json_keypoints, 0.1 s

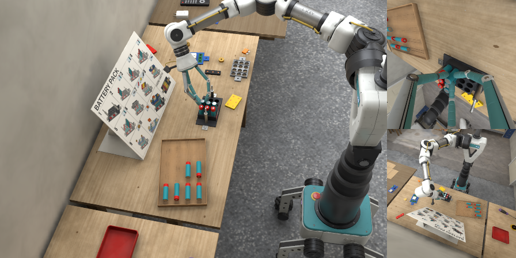R 618 -158 865, -39 45 -80, -37 -87 -31, 15, tips 0 -14 199, 10 7 198, -13 9 199. Base. Camera 380 973 2176, 15 -60 -79, -98 -17 -6
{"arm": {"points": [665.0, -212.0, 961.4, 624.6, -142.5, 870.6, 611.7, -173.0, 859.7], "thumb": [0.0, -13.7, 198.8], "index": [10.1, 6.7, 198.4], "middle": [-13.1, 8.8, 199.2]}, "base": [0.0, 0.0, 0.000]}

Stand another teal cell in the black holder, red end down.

{"arm": {"points": [664.9, -211.9, 958.2, 621.8, -149.0, 865.0, 614.4, -166.5, 858.7], "thumb": [-1.0, -6.2, 196.8], "index": [9.4, 6.6, 198.4], "middle": [-5.0, -2.2, 195.2]}, "base": [0.1, 0.0, 0.000]}
